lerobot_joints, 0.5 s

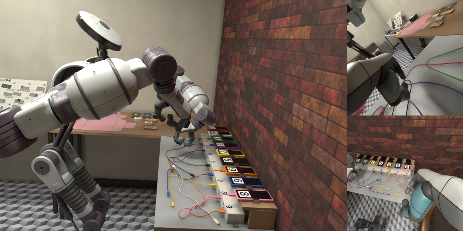R joints 146 100 -94 115 -68 94 -141, 450 -491 418, -35 49 -80, 90 -6 -43, 9, tips 24 37 133, 26 79 135, 8 54 93. L joints 117 29 -113 98 -62 97 42, 564 114 86, -8 2 -100, 92 -39 -8, 4, tips 24 -41 133, 26 -75 136, 9 -54 93. Torso joints 462. Base. Camera 435 -1366 707, 4 96 -28, 100 -2 6
{"right_j1.pos": 145.8, "right_j2.pos": 99.8, "right_j3.pos": -94.2, "right_j4.pos": 114.6, "right_j5.pos": -67.8, "right_j6.pos": 94.1, "right_j7.pos": -141.0, "right_grip.pos": 8, "right_thumb_x.pos": 24.1, "right_thumb_y.pos": 37.3, "right_thumb_z.pos": 133.0, "right_index_x.pos": 26.0, "right_index_y.pos": 79.3, "right_index_z.pos": 135.4, "right_middle_x.pos": 8.3, "right_middle_y.pos": 54.2, "right_middle_z.pos": 92.8, "left_j1.pos": 117.1, "left_j2.pos": 29.0, "left_j3.pos": -113.4, "left_j4.pos": 98.4, "left_j5.pos": -62.1, "left_j6.pos": 97.5, "left_j7.pos": 42.3, "left_grip.pos": 3, "left_thumb_x.pos": 23.9, "left_thumb_y.pos": -40.7, "left_thumb_z.pos": 133.3, "left_index_x.pos": 26.5, "left_index_y.pos": -75.5, "left_index_z.pos": 135.5, "left_middle_x.pos": 8.9, "left_middle_y.pos": -53.8, "left_middle_z.pos": 92.5, "t1.pos": 462.4, "forward.pos": 0.0, "left.pos": 0.0, "turn_left.pos": 0.0}

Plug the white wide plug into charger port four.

{"right_j1.pos": 145.7, "right_j2.pos": 99.9, "right_j3.pos": -94.4, "right_j4.pos": 114.6, "right_j5.pos": -67.8, "right_j6.pos": 93.9, "right_j7.pos": -141.0, "right_grip.pos": 8, "right_thumb_x.pos": 24.0, "right_thumb_y.pos": 36.6, "right_thumb_z.pos": 132.9, "right_index_x.pos": 25.9, "right_index_y.pos": 79.5, "right_index_z.pos": 135.3, "right_middle_x.pos": 8.0, "right_middle_y.pos": 54.4, "right_middle_z.pos": 92.4, "left_j1.pos": 113.2, "left_j2.pos": 28.1, "left_j3.pos": -110.4, "left_j4.pos": 96.9, "left_j5.pos": -51.7, "left_j6.pos": 80.4, "left_j7.pos": 69.5, "left_grip.pos": 3, "left_thumb_x.pos": 23.9, "left_thumb_y.pos": -40.8, "left_thumb_z.pos": 133.3, "left_index_x.pos": 26.4, "left_index_y.pos": -75.5, "left_index_z.pos": 135.5, "left_middle_x.pos": 8.9, "left_middle_y.pos": -53.9, "left_middle_z.pos": 92.7, "t1.pos": 463.1, "forward.pos": 0.1, "left.pos": 0.0, "turn_left.pos": 0.0}
